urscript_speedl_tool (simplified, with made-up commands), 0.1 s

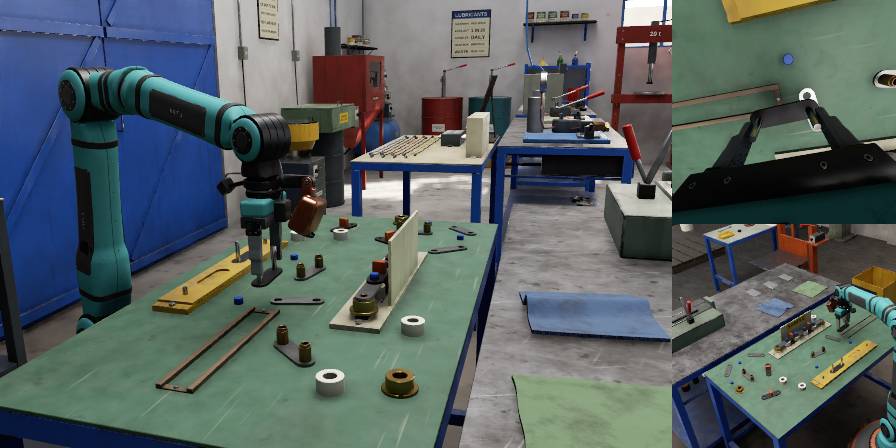R -133 331 1084, 0 100 0, 26 0 97, 84. Base. Camera 429, 0 24 97, 100 2 0

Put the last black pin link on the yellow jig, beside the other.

speedl(in_tool([0.202, 0.143, 0.013, 0.01, -0.02, 0.06]), a=5)
rq_move(79)
set_base([0.000, 0.000, 0.00])
